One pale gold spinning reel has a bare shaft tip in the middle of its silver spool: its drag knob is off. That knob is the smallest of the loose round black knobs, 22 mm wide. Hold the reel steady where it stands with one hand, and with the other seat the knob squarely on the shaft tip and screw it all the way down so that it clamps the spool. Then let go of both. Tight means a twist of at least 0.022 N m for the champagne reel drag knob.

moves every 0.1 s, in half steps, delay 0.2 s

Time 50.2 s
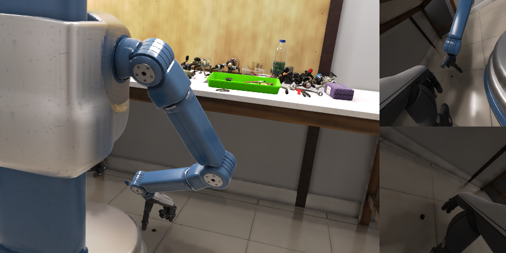C516 R480736651500600500573500569128t522491676i534640678m509641678r486557594l470555585e534629563 L399682641500600500408500460020t524463655i524405657m509438606r486443594l470445585e265609601

R588450454t500510500i500490500m500490500e581440448 L564546518502492500500
R582448450500496500500t500510500i500490500m500489500e575438447 L572552518502492500500
R575442445t500511500i500490500m500489500e570436443 L574554518502492500500
R570438440500498498500t500511500i500490500m500489500e564434440 L573554520502490498500
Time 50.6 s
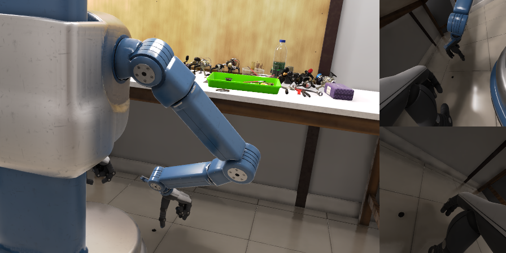C516 R499726641499600500570501571102t522504677i533627678m509628678r486557594l470555585e553617552 L410691644499600500410499456020t524463655i524405657m509438606r486443594l470445585e276619600

R565434438500498498500t500511500i500489500m500490500e560430439 L571554520502490498500
R563432438500498498500t500510500i500489500m500490500e556426440 L571552520502490498500
R563434438500498498500t500510500i500490500m500489500e552422440 L571552520502492498500
R563434438502498498500t500508500i500495500m500495500e548416439 L572552518502492498500
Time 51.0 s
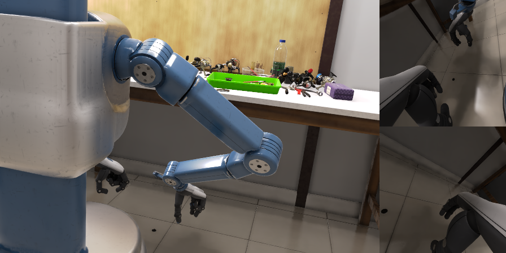C516 R514712629501600501569499573074t522518677i533613678m509614678r486557594l470555585e567603540 L426704649499600499413499450020t524463655i524405657m509438606r486443594l470445585e294632599

R561434435502498498500t500502500i500497500m500496500 L572554518502490498500
R561432435501498496500t500502500 L571554520502490498500
R563432438501498496500t500502500i500497500m500498500 L571552522502490498500
R563432438502498498500t500499500i500499500m501500500 L571552522504490499500
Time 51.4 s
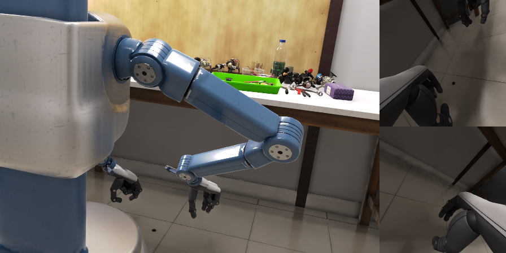C516 R527698615502600503568496574058t522526677i533605678m509605678r486557594l470555585e578585526 L441716653499600499417498445020t524463655i524405657m509438606r486443594l470445585e312641598

R561434435502498498500t500501500m500501500 L571552520504490499500
R553442444i500501500m500501500 L570554519502492498500
R539456459 L568558519503492497500
R524474476m500499500 L555568518
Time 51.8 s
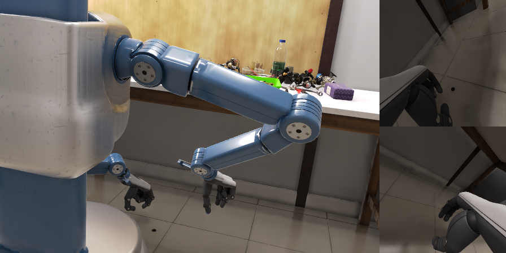C516 R541684603504600506566493575056t522527677i533604678m509605678r486557594l470555585e584563513 L457728658499600499421498439020t524463655i524405657m509438606r486443594l470445585e331646597

R508488490500498498500 L542576515504496499500
L526568514
R498500500500500500500 L517554508
R500498500 L509530506
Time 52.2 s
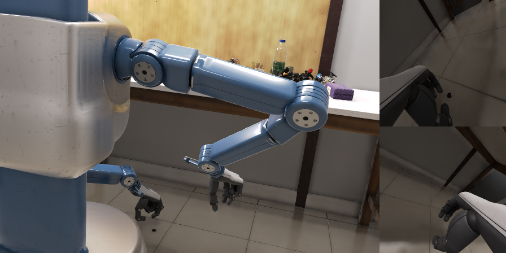C516 R545680599505600506565492575055t522528677i533605678m509604678r486557594l470555585e585552507 L468743662498600499423498437020t524463655i524405657m509438606r486443594l470445585e349648598

L502510502
hold
R498498500
hold
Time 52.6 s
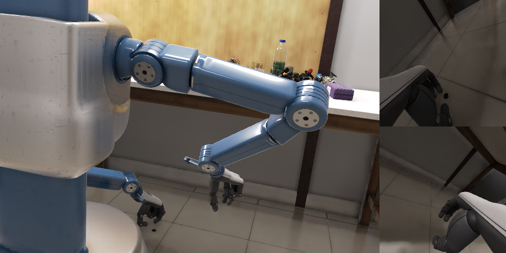C516 R545680599504600506566493575055t522528677i533605678m509604678r486557594l470555585e585552507 L470749663499600500423499436020t524463655i524405657m509438606r486443594l470445585e355648598

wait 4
R498496500 L502498502
hold
hold
hold
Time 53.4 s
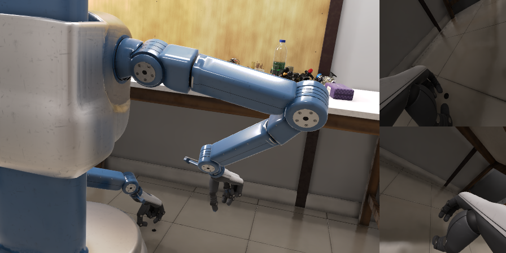C516 R545680599504600506566493575055t522528677i533605678m509604678r486557594l470555585e585552507 L470749663499600500423500436020t524463655i524405657m509438606r486443594l470445585e355648598

L505508503
R498498500 L511518504
L516528510
L515534514
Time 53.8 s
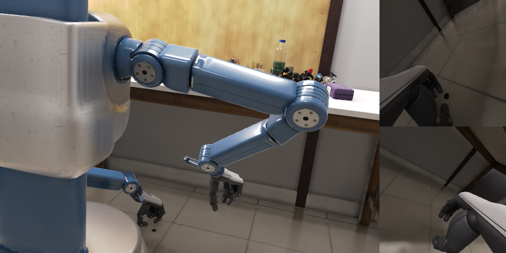C516 R545679599504600506566493575055t522528677i533605678m509604678r486557594l470555585e585552507 L470750663499600500423500436020t524463655i524405657m509438606r486443594l470445585e356648598

L511528515
L505518513
L503508507500500498500
hold
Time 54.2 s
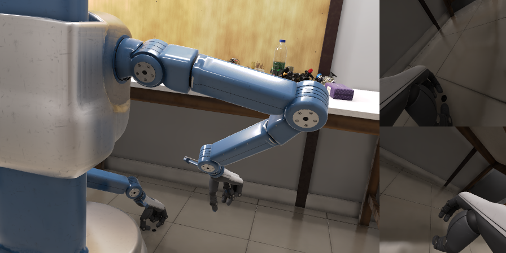C516 R545680599504600506566493575055t522528677i533605678m509604678r486557594l470555585e585553507 L473757666499600500423499436020t524463655i524405657m509438606r486443594l470445585e363646601

hold
hold
hold
hold
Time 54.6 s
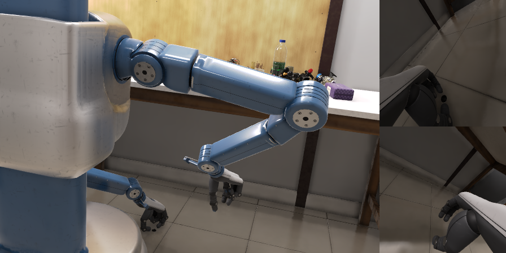C516 R545680599504600506566493575055t522528677i533605678m509604678r486557594l470555585e585553507 L474758667500600500423500436020t524463655i524405657m509438606r486443594l470445585e364646602

hold
L500500500
L500504502
L499506504
L501504504
L501504504
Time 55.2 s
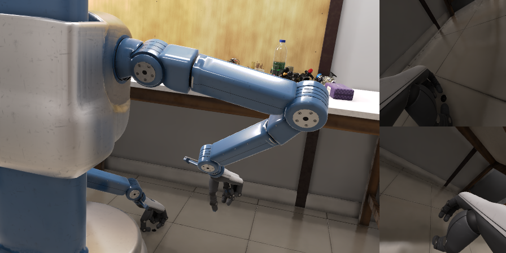C516 R545680599504600506566493575055t522528677i533605678m509604678r486557594l470555585e585553507 L474759667500600500423500436020t524463655i524405657m509438606r486443594l470445585e365646602

L501506504
L501506504
L503504505
L501504504
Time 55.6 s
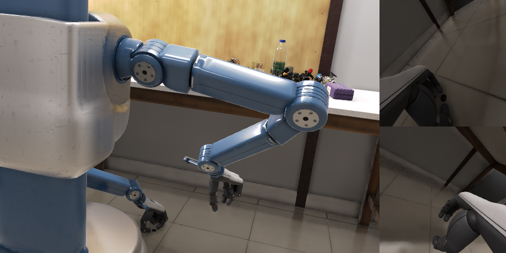C516 R545680599504600506566493575055t522528677i533605678m509604678r486557594l470555585e585553507 L474761668500600500423500436020t524463655i524405657m509438606r486443594l470445585e366645603

L498496500
L498496498i499498501
Li500498501
Li500499500
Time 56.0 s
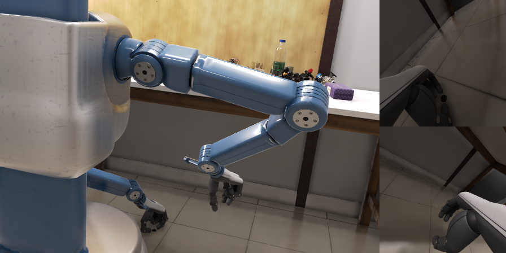C516 R545680599504600506566493575055t522528677i533605678m509604678r486557594l470555585e585553507 L474761669500600500423500436020t524463655i524405656m509438606r486443594l470445585e367645604

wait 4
L500500500
Li499499501
Lt501498500i500501501
Lt501495500i501504501
Li501504501
Li500505500
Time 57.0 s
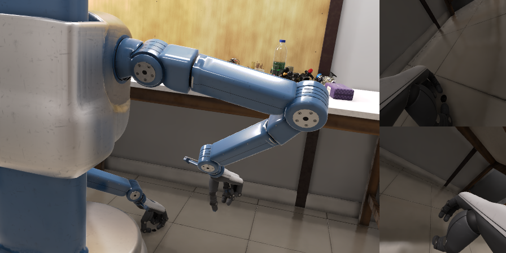C516 R545680599504600506566493575055t522528677i533605678m509604678r486557594l470555585e585553507 L474761669500600500423500436018t524461655i524406656m509438606r486443594l470445585e367645603

Lt500498500i500505500
Lt500498500i501505500
Lt500498500i501505500
Lt500497500i501505500
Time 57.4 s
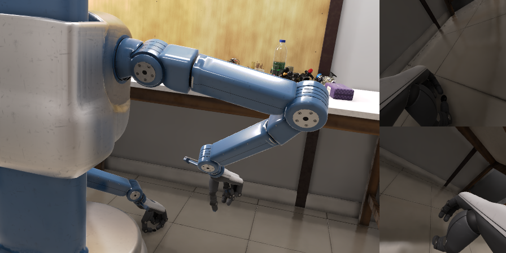C516 R545680599504600506566493575055t522528677i533605678m509604678r486557594l470555585e585553507 L474761669500600500423500436011t525457655i525411657m509438606r486443594l470445585e368645603

Lt500497500i500505500
Lt500496500i500505501
Lt500496500i500505501
Lt500500499i500501499
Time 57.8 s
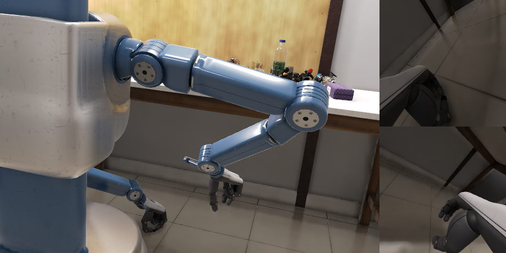C516 R545680599504600506566493575055t522528677i533605678m509604678r486557594l470555585e585553507 L474761669500600500423500436005t525454655i526417656m509438606r486443594l470445585e367645603

Lt500497498i500502498m500500497r500500497l501499498
Lt500497497i500503497m500501495r500500496l501499496
Lt500496498i501504499r500500496
Lm500500495r500500496l501499496
